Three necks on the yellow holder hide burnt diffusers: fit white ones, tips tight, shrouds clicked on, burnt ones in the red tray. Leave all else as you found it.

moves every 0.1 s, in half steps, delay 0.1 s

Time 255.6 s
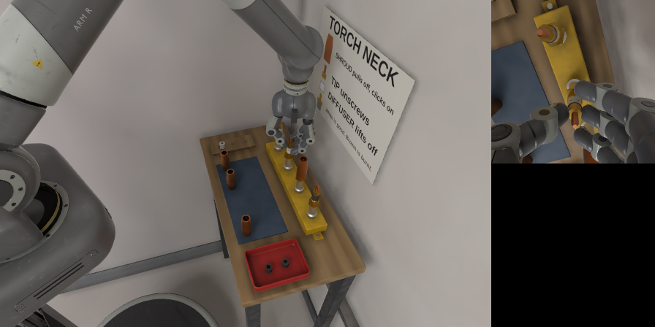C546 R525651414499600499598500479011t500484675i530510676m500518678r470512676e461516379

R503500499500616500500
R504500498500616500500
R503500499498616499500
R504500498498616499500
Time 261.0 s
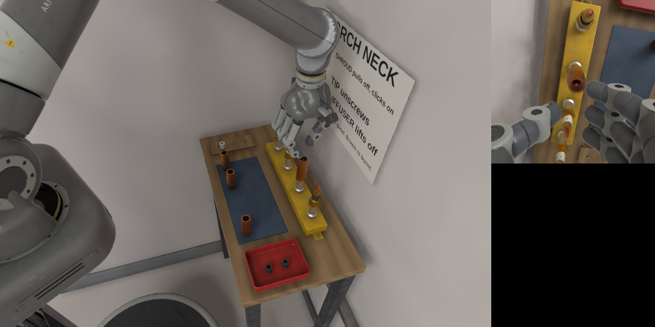C546 R530636398500600500407500462025t500475676i530522678m500523678r470522678e443522394

R529518399500524500500
R522540421500518500500
R513560448498514499500
R507558476
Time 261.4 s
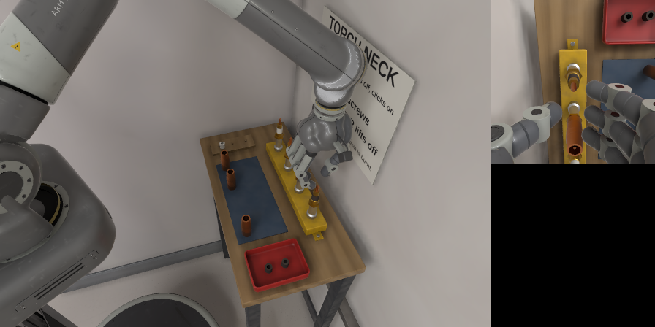C546 R537641374499600500402499481025t500475676i530522678m500523678r470522678e453524390

R501540494
R498520499
hold
hold
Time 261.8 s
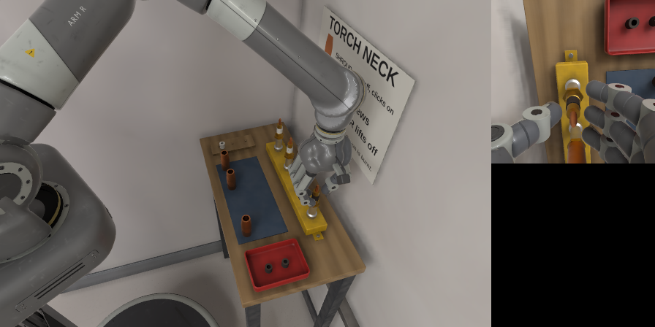C546 R538651371499600499401499485025t500475676i530522678m500523678r470522678e457530391

hold
Rt500505500i500496500m500496500r500495500
R500500500500498500500
Rm500496500r500495500
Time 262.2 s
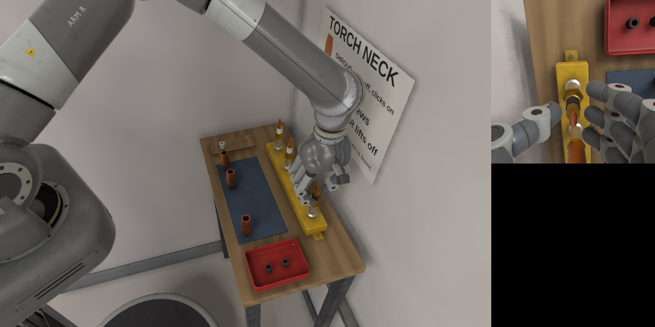C546 R538651371500600499401500484024t500476676i530522678m500523678r470522678e456530391

Rt500505500i500496500m500496500r500495500
Rt500505500i500496500m500496500r500495500
Rt500505500m500496500r500495500
Rt500499500i500496500m500501500r500494500
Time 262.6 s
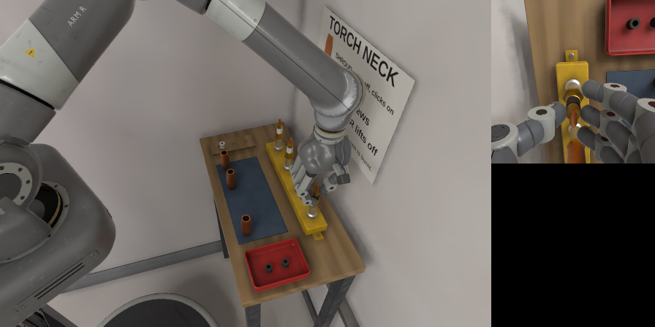C546 R538651371500600499401500484014t500481676i530517678m500518678r470516678e456530391

R500500500500502500500i500496501m500501500r500494500
Rr500494500
R500500500500496500500i500496500
R500500500502468501500i500494500
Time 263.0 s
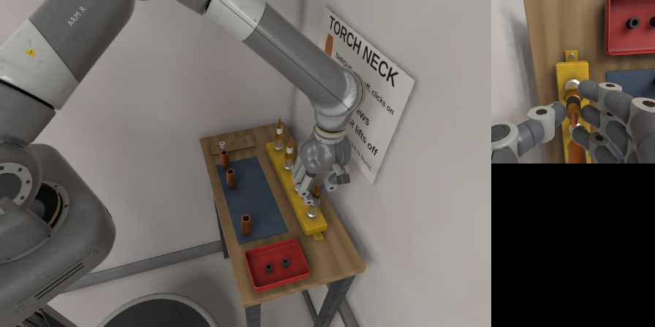C546 R538651371500600499401500484015t500480676i530513678m500519678r470509678e456530391

R501498498502436501500t500505498i500497499m500497499r500497499
R501498498500424500500t500515494i500494497m500492497r500493496
R500500500500422500500t500523490i500490495m500487496r500488495
R499500502500422500500t500524489i500490495m500486495r500489495
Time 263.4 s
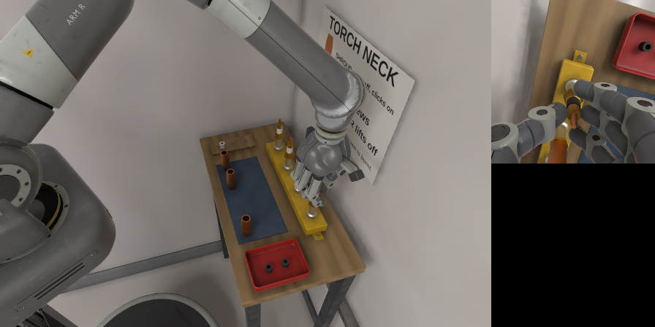C546 R538651371500600499415499447012t500482675i530508677m500518678r470505677e459525387

R498498499500420500500
R496498495502408501500i500496498m500483494r500496498
R496500495502392501500m500482493
R497498494500386500500i500498500
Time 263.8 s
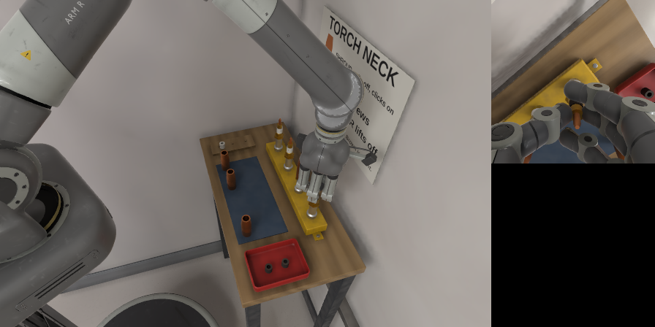C546 R538651372500600500465500406009t500487674i530498673m500519678r470495673e462519380

R498498495500386500500t500519491m500481493r500499500
R501500494500384500500
R501498494502384501500r500499500
R503498495502384501500
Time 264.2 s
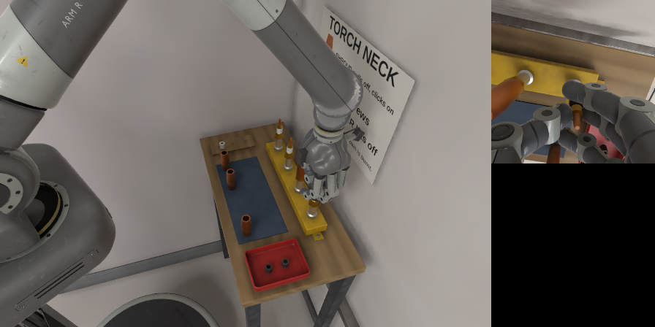C546 R537651372500600499551499414009t500487674i530497673m500519678r470493672e467513370

R505500496500384500500
R506498497500384500500
R506498497502384501500
R508498498502384501500t500520490m500481493r500499500
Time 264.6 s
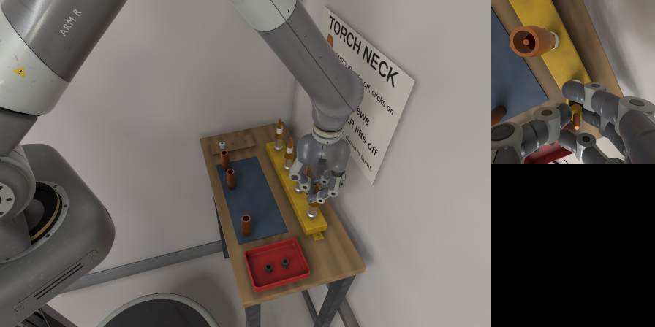C546 R537651371500600499599500486009t500487674i530497673m500519678r470493672e471509360

R507498499502384501500
R508500502500384500500
R508500502500384500500
R507498504502384501500
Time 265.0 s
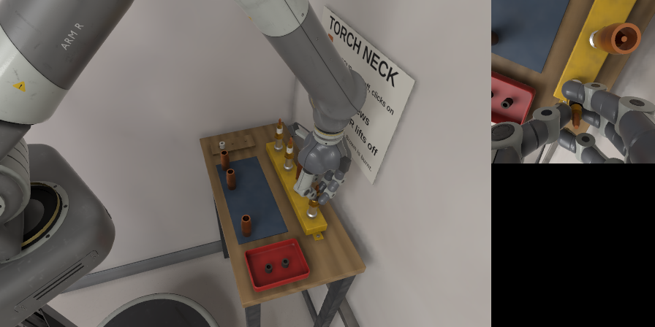C546 R537651370500600499573501568009t500486675i530497673m500518678r470492672e476508349

R506498506501384503500m500481493
R503500506500384500500
R503500506500384500500
R501498507502384501500
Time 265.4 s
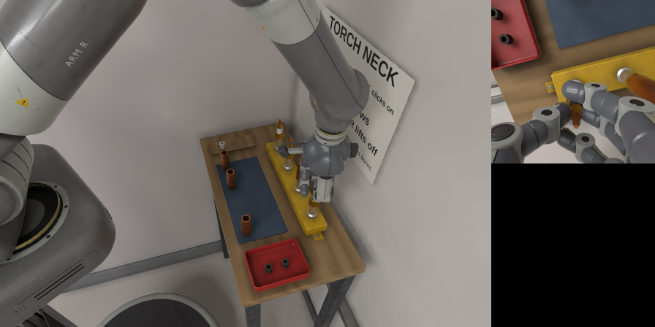C546 R538651370499600499503501600009t500487675i530497673m500518678r470492672e480508340

R501500507501384503500i500499500m500480493
R499500506499386502500
R496498507500394500500m500480492
R494500506502432501500m500479492
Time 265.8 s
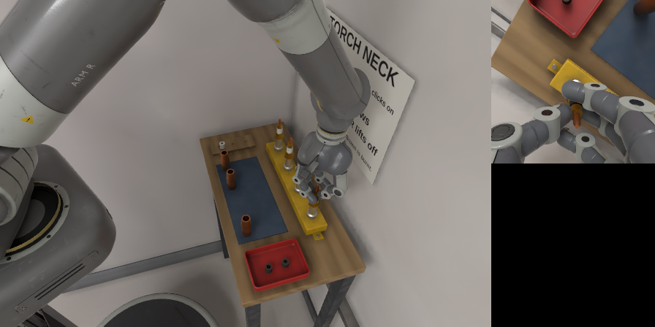C546 R539651370500600499418500557009t500487675i530496673m500519679r470492672e484510331

R495500504502476501500
hold
hold
R499500502500500500500
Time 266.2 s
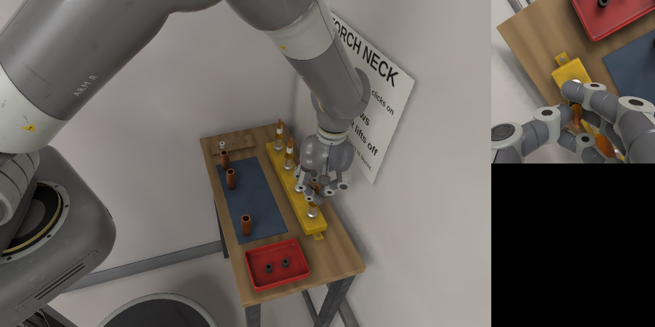C546 R539651371500600500404500529009t500487675i530496673m500519679r470492672e485511328

hold
hold
hold
R500500500500500500500
hold
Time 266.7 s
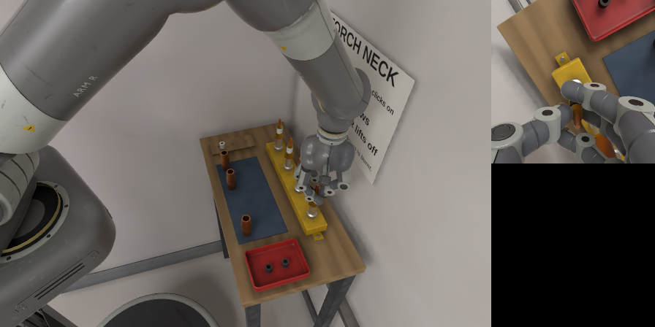C546 R539651371500600500404500528009t500488674i530496673m500519679r470492672e485511327

Rt500519491m500477491
hold
Rt500514494m500482494
R496500502t500505498m500494498
R494500503498508499500t500499500i500501500m500501500r500501500
R494500503498548499500t500498499i500502500m500502500r500503500
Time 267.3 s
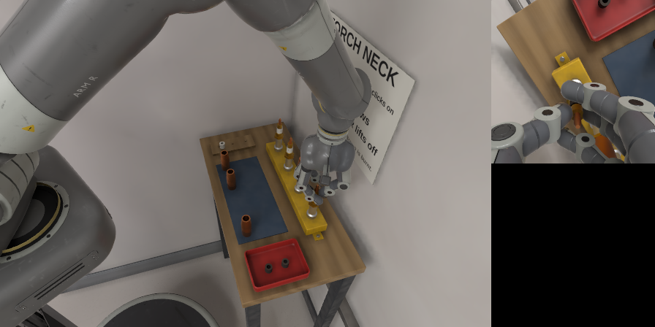C546 R539651371499600500404499529010t500487675i530496673m500520679r470492672e485511327

R494500503500590500500t500498499i500504500m500504500r500504500
R495500502500610500500t500497499i500505501m500505500r500505501
R496500500498616499500t500490500i500519504m500508500r500518503
R497500501498618499500t500489500i500521504m500504499r500519504
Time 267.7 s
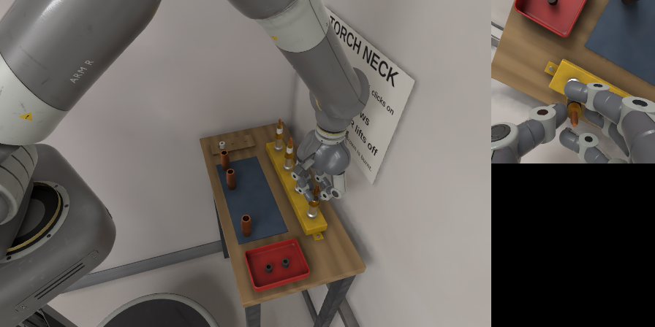C546 R538651371500600500443500582019t500482675i530500673m500524679r470496673e483509333

R500500500500618500500i500519504m500499499r500520504
R501500498500616500500t500498500m500495499r500515503
R501500498500616500500i500505501r500510502
R499500502500616500500i500503501
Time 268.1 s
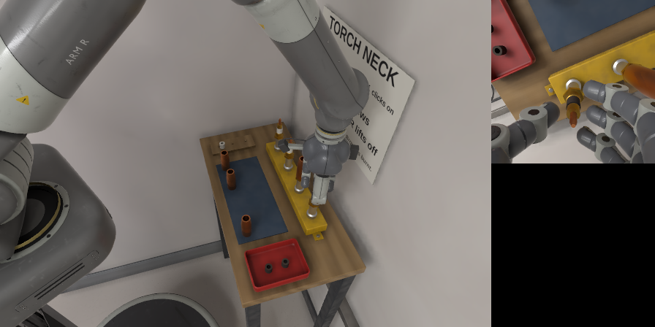C546 R538651371500600500530500595028t500473675i530520677m500524678r470518677e479508342

R499500502498616499500t500502501r500503501
R500500500498616499500
R500500500500614500500
R500500500500614500500
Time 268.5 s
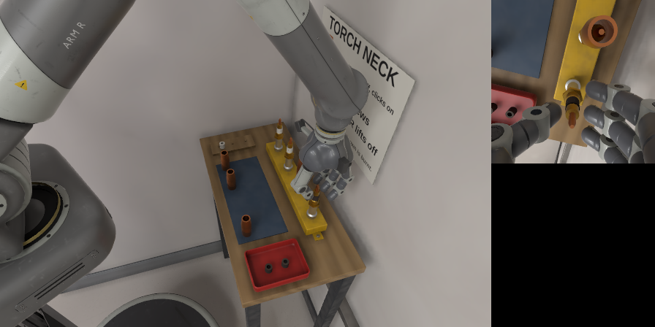C546 R538651371500600500593501536025t500475676i530522678m500523678r470522678e475508351

R500500500498616499500
R500500500498616499500
R500500500498614499500
R498500499498614499500
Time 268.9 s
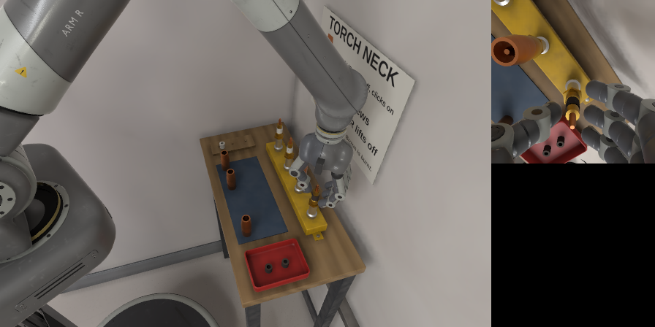C546 R538651371499600499586500449024t500475676i530522678m500523678r470522678e471510361

R500500500501616498500
R500500500501616498500
R498500499498616499500
R500500500498614499500
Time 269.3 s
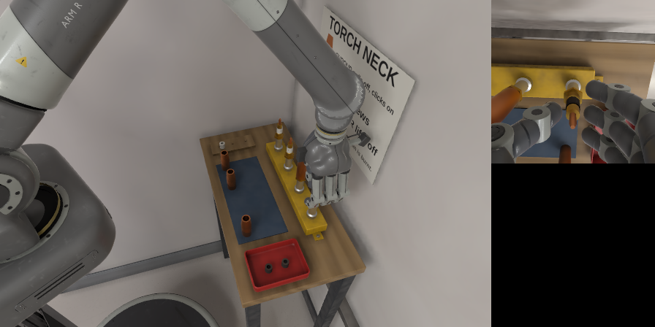C546 R538651371500600500514500401024t500475676i530522678m500523678r470522678e466514371

R500500500500614500500t500504500i500497500m500497500r500497500
R500500500500616500500t500506500i500495500m500490500r500495500
R500500500498616499500i500495500m500496500
R500502500498614499500t500506500i500495500m500495500r500495500
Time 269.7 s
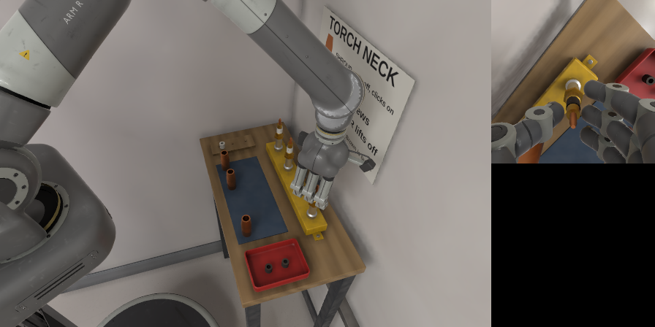C546 R538650371500600500431500427016t500479676i530519678m500518678r470519678e461520382

R499500502500608500500t500505500i500495500m500501500r500495500
R500500500500570500500t500504498i500499499m500498499r500499499
R501500498500518500500t500507497i500498499m500495499r500498499
R501500498500456500500t500511495i500497498m500492497r500497498
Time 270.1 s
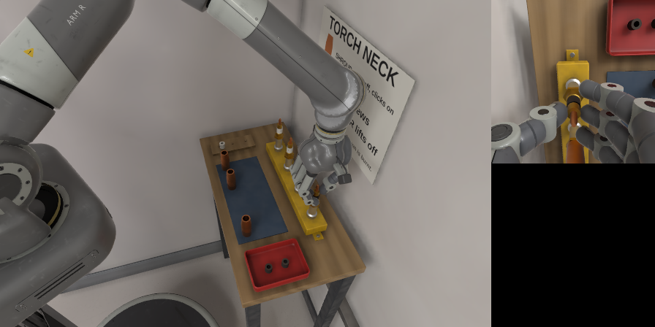C546 R538650371500600500402500482013t500482677i530515678m500518678r470515678e457528390

R499500497500408500500t500506497i500498499m500494498r500499499
R498500499500388500500t500506497m500494498r500499499
R498498499500384500500t500507497i500499500m500493498r500499500
R499498497500382500500t500509497
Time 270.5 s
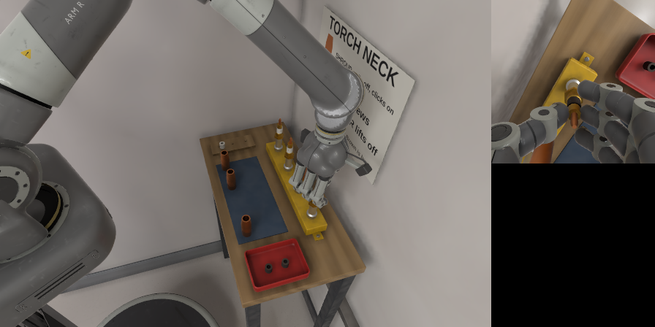C546 R538651371500600500435500424011t500483675i530513677m500517678r470513676e460522384

R501498498500384500500
R501498498500384500500i500498499m500492497r500498499
R501498498502384501500t500509496m500491497
R501498498502384501500
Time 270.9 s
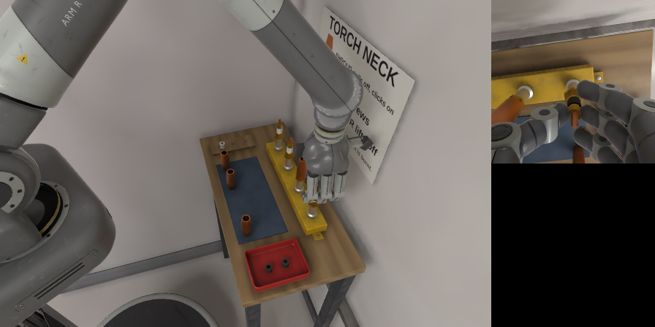C546 R538651371500600499520499402010t500484675i530512676m500517678r470512676e465515374

R502500497500384500500i500499500r500499500
R502498497500384500500
R503498499500386500500
R503500499502386501500
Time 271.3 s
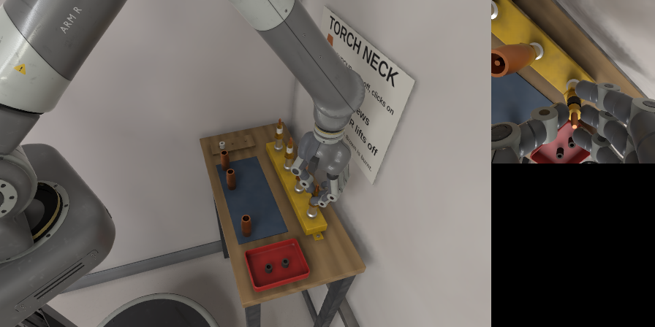C546 R537651371500600499589500454010t500484675i530511676m500517678r470511676e470510363

R503498499501384503500
R503498499500384500500
R504498500502384501500
R503498499502384501500
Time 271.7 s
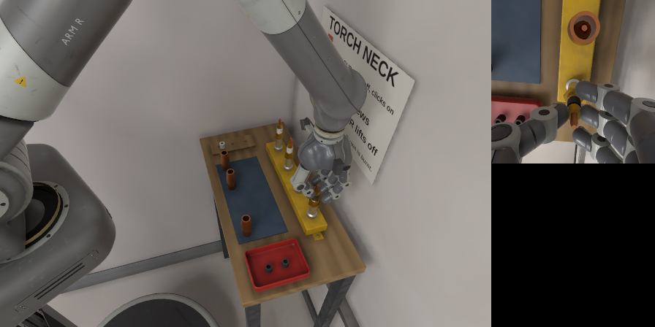C546 R538651371500600499595500530010t500484675i530511676m500517678r470511676e474508353

R503500502500384500500m500491497
R502498501500384500500
R502498501501384503500
R502500501501384503500
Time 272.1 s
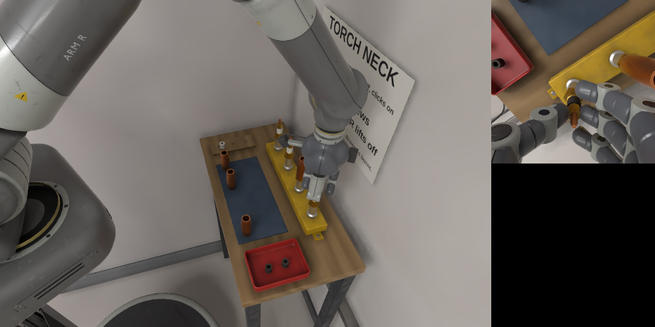C546 R538650371500600499525500597010t500484675i530511676m500517678r470511676e478507344

R501500503500384500500
R499498502500384500500t500509497
R499500502500384500500
R499500502502388501500
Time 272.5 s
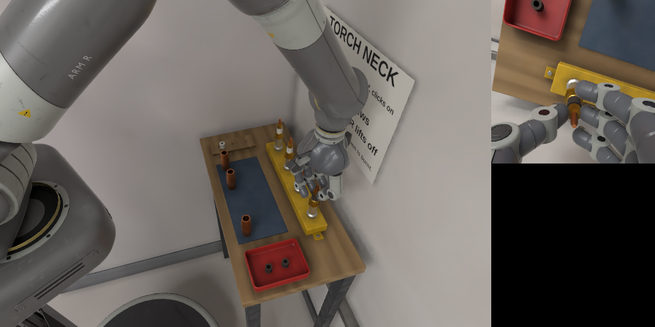C546 R538650371500600499449501586010t500484675i530511676m500517678r470511676e482509335

R499498502501392503500
R499500502499428502500
R499500502500474500500i500499500m500490496r500499500
hold
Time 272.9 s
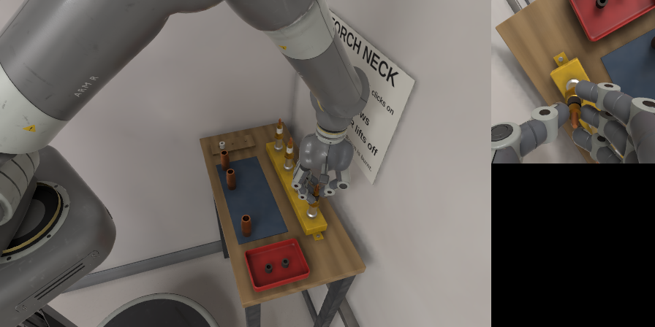C546 R538650371499600499404500527010t500484675i530511676m500517678r470511676e485511327

R497500501500500500500
hold
Rt500508497m500491497
R497498501500500500500t500503499m500496499
R498498499500502500500t500499500i500501500m500501500r500501500
R498500499500536500500t500498500i500502500m500502500r500502500
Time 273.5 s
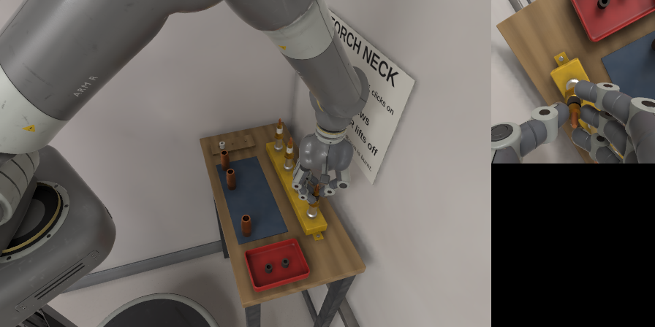C546 R538650371500600499404500527010t500484676i530510676m500517678r470510676e485511327

R499500502500582500500t500497500i500504500m500503500r500504500
R499500502498608499500t500496499i500505500m500504499r500505500
R500500500498616499500t500494500i500508501m500505500r500508501
R498500499500616500500t500494500i500508502m500503500r500508502
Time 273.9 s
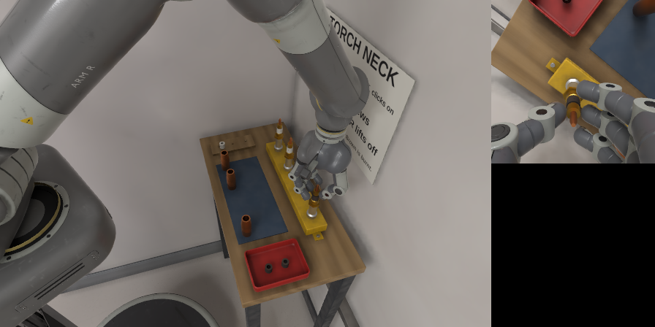C546 R538650371499600499430500572017t500480676i530513676m500520678r470513676e483509332

R501498498501616498500t500496500i500507502r500507502
R501500498498616499500
R500500500498616499500
R499500502500614500500e480498548
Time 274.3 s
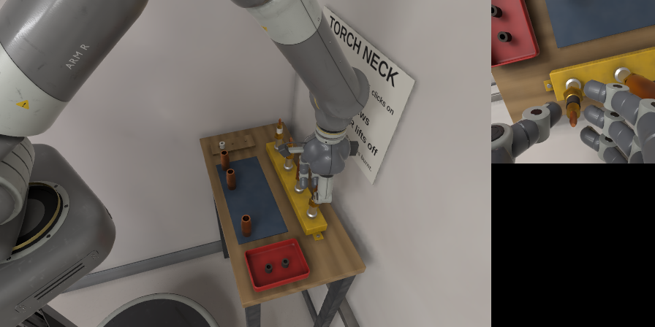C546 R538650371500600500513500599025t500475676i530521678m500523678r470521678e480508341

R500500500500614500500i500501500r500501500
R500500500498616499500
R500500500498616499500
R500500500500616500500
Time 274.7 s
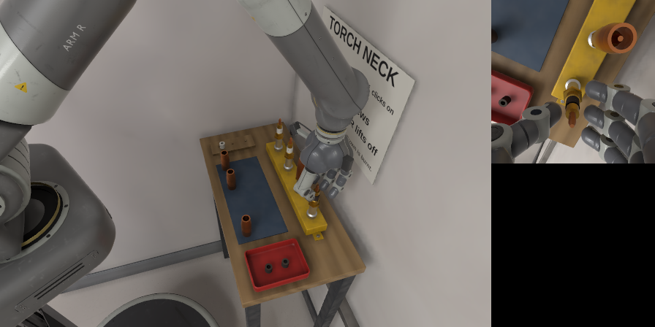C546 R538650371499600499585501552025t500475676i530522678m500523678r470522678e475508351

R500500500500614500500
R500500500498614499500
R500500500498616499500
R498500499498616499500
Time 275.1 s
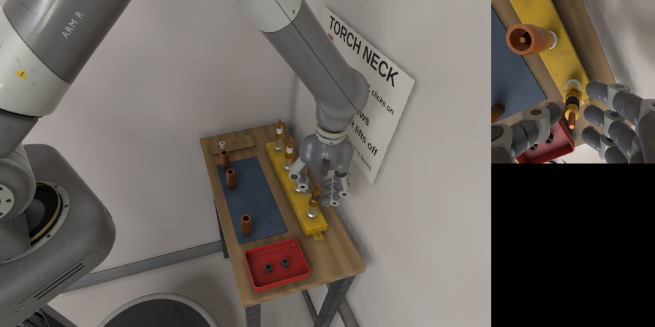C546 R538650371499600500597501477025t500475676i530522678m500523678r470522678e471510361

R498500499498614499500
R500500500499614497500
R500500500499616497500
R500500500500616500500
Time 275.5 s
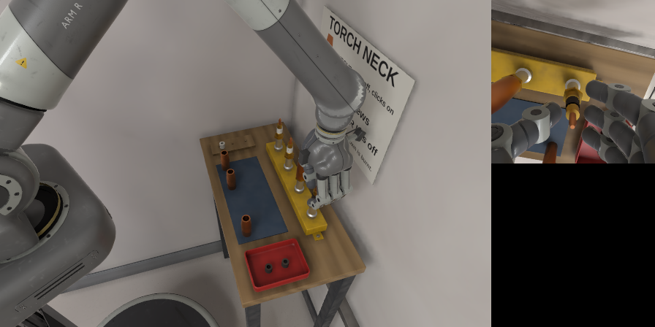C546 R538650371499600499532500405025t500475676i530522678m500523678r470522678e466514371

R500500500500616500500t500501500i500499500m500498500r500499500
R500500500498614499500t500510500i500495500m500495500r500496500
R499500502498614499500
R499500502498616499500t500505500i500495500m500495500r500496500
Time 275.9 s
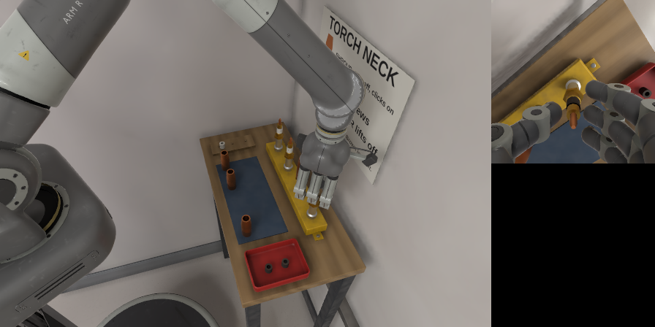C546 R538650371499600500446499416022t500476676i530521678m500521678r470521678e461520381

R500502500500614500500t500501500i500495500m500495500r500495500
R501502498500578500500t500499500i500495500m500495500
Rm500499499r500495500
R501500498500468500500t500504499i500500499m500497499r500500499
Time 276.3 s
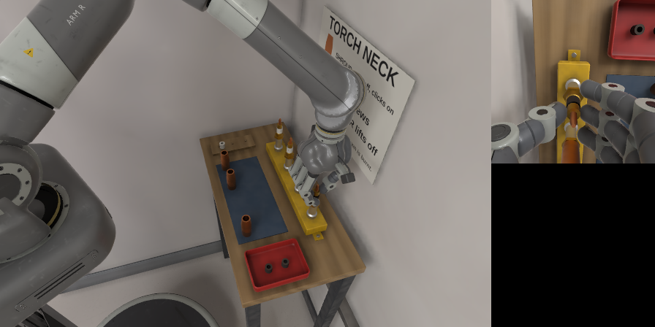C546 R538650371499600500402499478013t500481676i530515678m500517679r470516678e457528390

R500500500500416500500t500509497i500499499m500495498r500499499
R501500498500390500500t500513495i500497498m500493497r500498498
R500500500500382500500r500497499
R498498499500382500500i500496499m500492497r500497499
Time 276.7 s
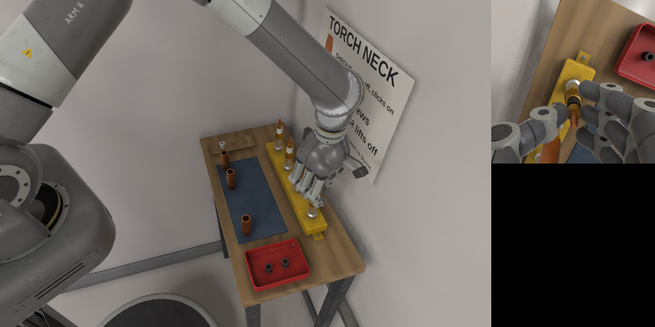C546 R538651371500600499425499433011t500483675i530513677m500517678r470514677e460523385

R499498497502384501500
R499498497502384501500t500509497i500499500
R500498496500384500500
R500498496500384500500m500491497
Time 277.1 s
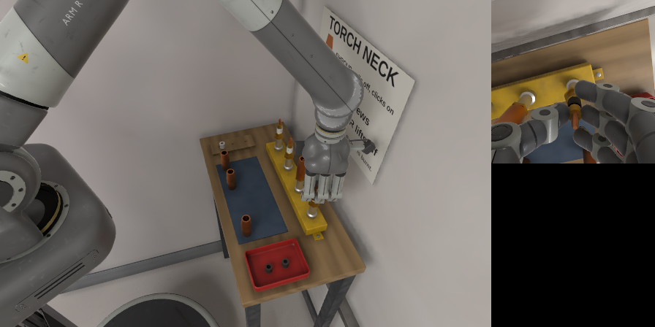C546 R538651371500600500507500400010t500484675i530510676m500518678r470512676e465515374

R502498497500384500500r500499500
R502498497502386501500i500499500m500490497
R502498497501386503500t500510496
R504498498500384500500
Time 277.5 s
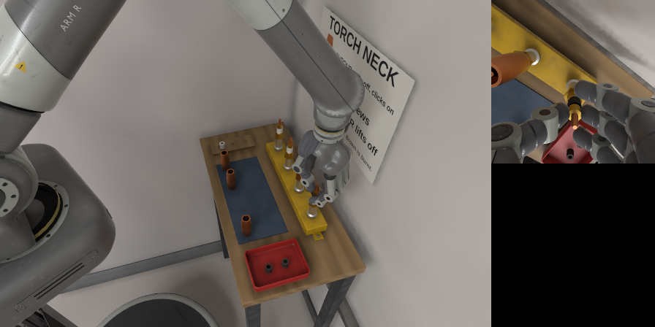C546 R537650371500600500582500443010t500484675i530510676m500517678r470511676e469510364

R503498499500384500500m500491497
R503498499502384501500
R504498500502384501500
R504498500502384501500
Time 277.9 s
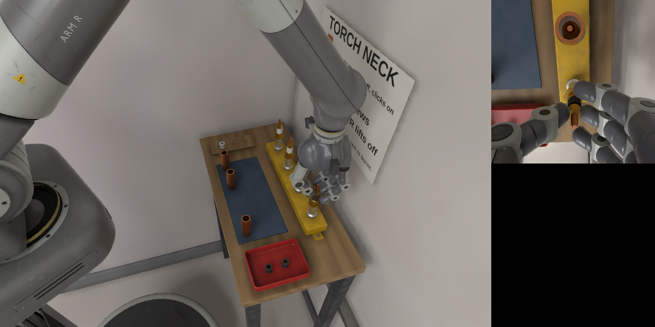C546 R537650371500600499596500528010t500484676i530509676m500517678r470511676e474508354

R503498502500384500500
R503498502500384500500
R503498502502384501500
R501500503502384501500
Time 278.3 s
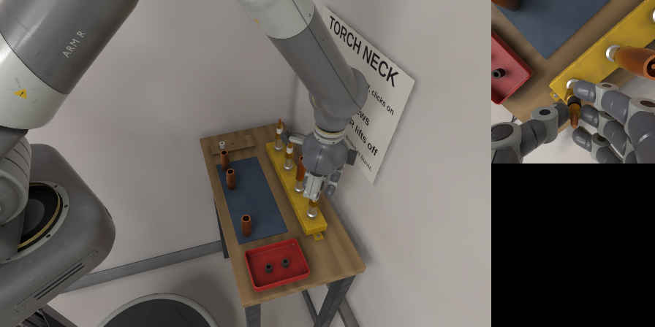C546 R538650371500600499538501593010t500484676i530509676m500517678r470511676e478507344

R501500503500384500500
R501498503500384500500
R501498503499384502500m500490497r500499500
R499500502499386502500
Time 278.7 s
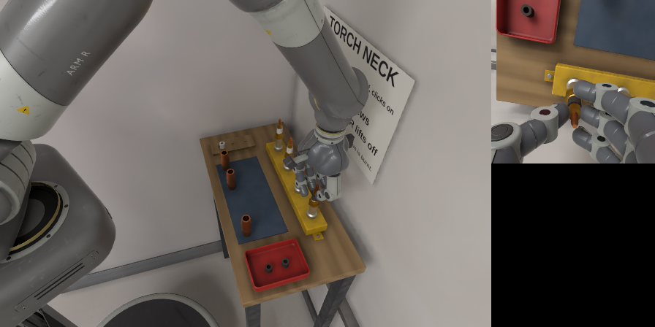C546 R538650371500600500461500592010t500484676i530509676m500517678r470511676e482508335

R499500502502388501500
R498498503502420501500
R497500501500466500500
R497500501
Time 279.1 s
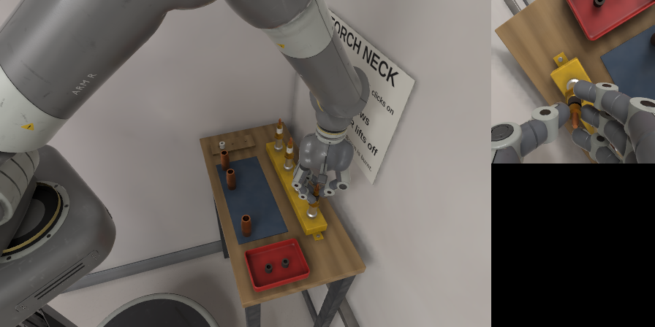C546 R538650371500600500404500528010t500484675i530509676m500518679r470510676e485510327

hold
hold
R497500501500500500500t500505498m500495498
Rt500499500m500501500
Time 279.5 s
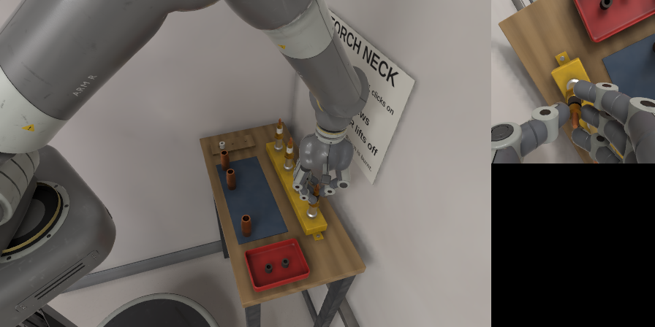C546 R538650371500600500403500525010t500485675i530509676m500518679r470510676e485510327

R497498501500528500500t500498500i500502500m500502500r500502500
R497496501500572500500t500497500i500504500m500503500r500504500
R499496502500600500500t500497500i500505500m500504500r500505500
R500496500500610500500t500494500i500509501m500505500r500508501
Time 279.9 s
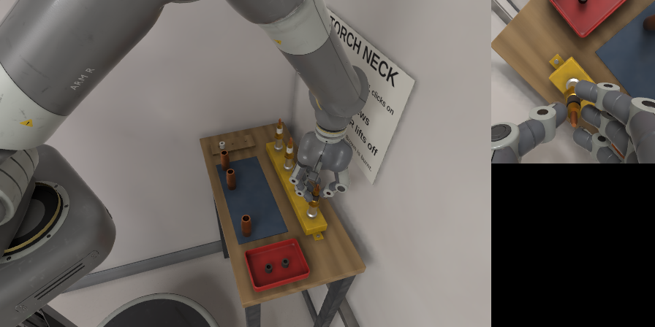C546 R538650371500600500412500548015t500481676i530510676m500519679r470511676e484509329

R499496497500610500500t500494499i500509501m500503499r500508501
R500496500498608499500i500508502r500507502
R500496500498608499500t500498500m500500499
R500496500500608500500i500503501r500503501
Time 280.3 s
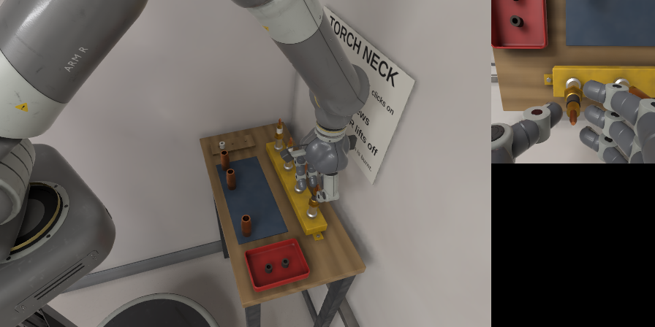C546 R538649371500600500478500598024t500476676i530520677m500523678r470520677e480507337

R500496500500608500500m500499500
R500496500500608500500
R500496500500608500500
R500496500498608499500
